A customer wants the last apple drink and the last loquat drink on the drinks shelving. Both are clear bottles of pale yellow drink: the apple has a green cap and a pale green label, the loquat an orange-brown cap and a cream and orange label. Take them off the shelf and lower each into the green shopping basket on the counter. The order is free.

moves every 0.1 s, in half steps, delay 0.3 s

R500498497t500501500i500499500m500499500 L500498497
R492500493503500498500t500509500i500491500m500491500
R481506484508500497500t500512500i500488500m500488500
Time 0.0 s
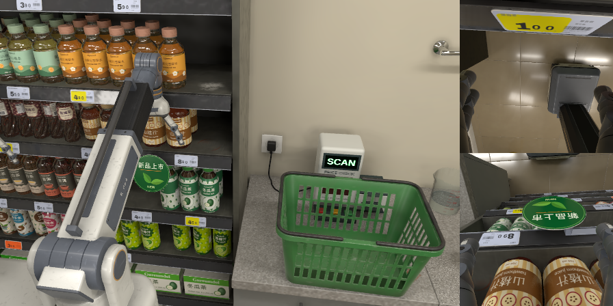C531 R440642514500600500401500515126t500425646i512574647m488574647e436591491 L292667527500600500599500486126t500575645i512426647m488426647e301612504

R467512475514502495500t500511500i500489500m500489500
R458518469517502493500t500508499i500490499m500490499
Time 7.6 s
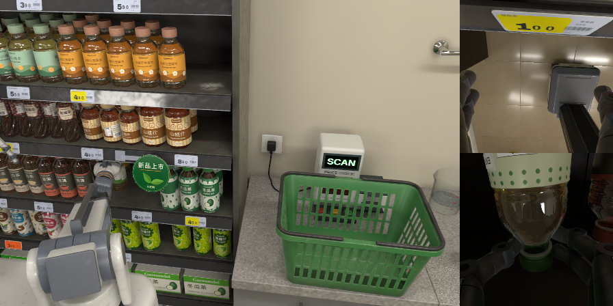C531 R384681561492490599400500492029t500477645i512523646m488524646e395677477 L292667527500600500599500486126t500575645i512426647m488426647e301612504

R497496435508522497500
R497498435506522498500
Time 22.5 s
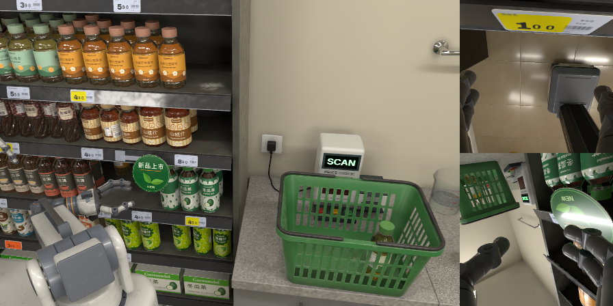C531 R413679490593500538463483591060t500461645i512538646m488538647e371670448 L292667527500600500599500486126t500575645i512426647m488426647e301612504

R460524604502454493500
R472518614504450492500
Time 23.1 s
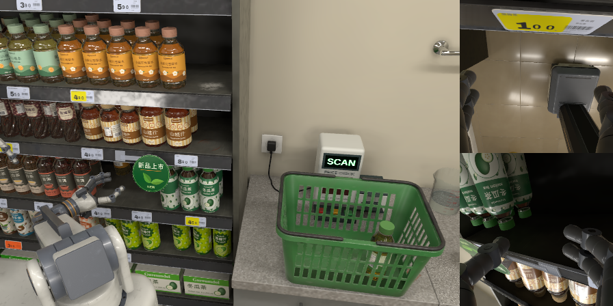C531 R395688518566494575426485565060t500461645i512538646m488538647e370681455 L292667527500600500599500486126t500575645i512426647m488426647e301612504

R490480629500450490500
R484480623496458491500
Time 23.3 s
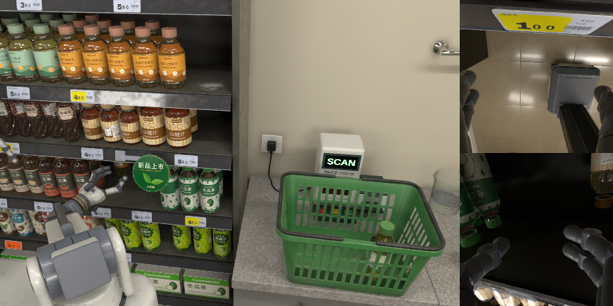C531 R393688536546488588411488545060t500461645i512538646m488538647e376684462 L292667527500600500599500486126t500575645i512426647m488426647e301612504

R478482615494464492500
R478488595492474493500
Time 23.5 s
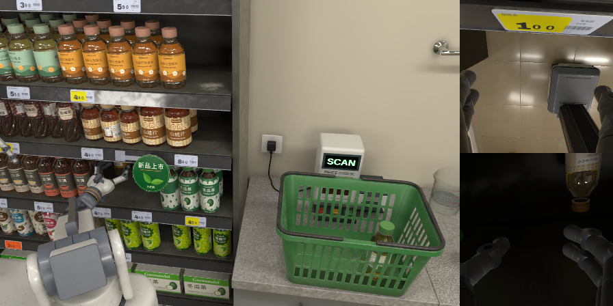C531 R391686550527485595404491526060t500461645i512538646m488538647e384684470 L292667527500600500599500486126t500575645i512426647m488426647e301612504

R480492571494484495500
R488494538496490498500
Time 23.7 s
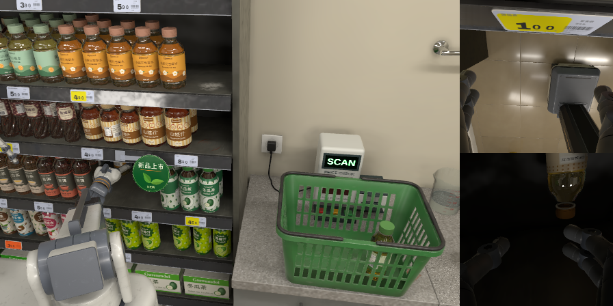C531 R389684563511485598401494511060t500461645i512538646m488538647e389683481 L292667527500600500599500486126t500575645i512426647m488426647e301612504

R498498514
hold
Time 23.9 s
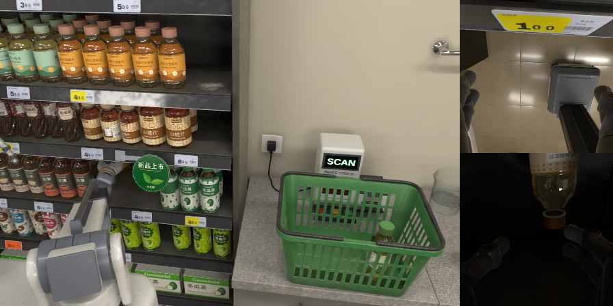C531 R386683574501487599400497501060t500461645i512538646m488538647e391681490 L292667527500600500599500486126t500575645i512426647m488426647e301612504

hold
hold
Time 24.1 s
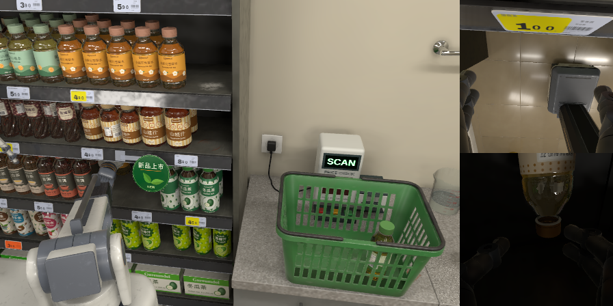C531 R384683579498489599400498497060t500461645i512538646m488538647e391681495 L292667527500600500599500486126t500575645i512426647m488426647e301612504

hold
hold
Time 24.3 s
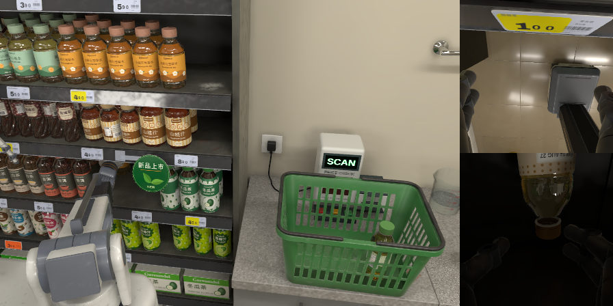C531 R384683579497489599400498497060t500461645i512538646m488538647e392681495 L292667527500600500599500486126t500575645i512426647m488426647e301612504

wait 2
R495496516500498500500t500502500i500499500m500499500
R486494535500496497500t500507499i500495500m500495499
R483496545500496497500t500502500i500499500m500499500
R483500542t500506500i500495500m500495500
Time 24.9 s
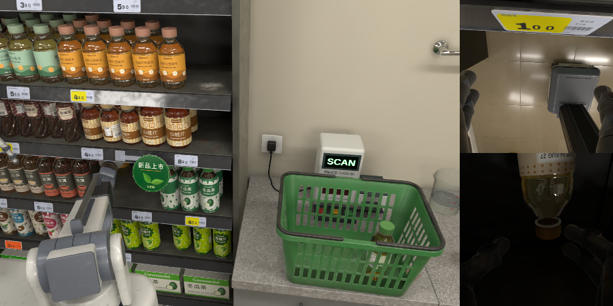C531 R384683579497489599400498497060t500461645i512538646m488538647e392681495 L292667527500600500599500486126t500575645i512426647m488426647e301612504

R488502538499498498500t500502500i500497500m500497500
R491504531499496498500t500504500i500495500m500495500
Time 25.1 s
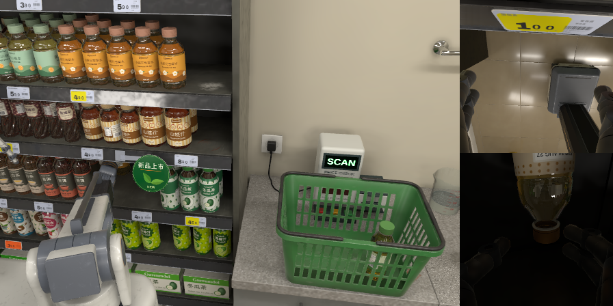C531 R383683583495489599400499495057t500463645i512537646m488537646e391681499 L292667527500600500599500486126t500575645i512426647m488426647e301612504

R497502517t500504500i500495500m500495500
R501498504t500504500
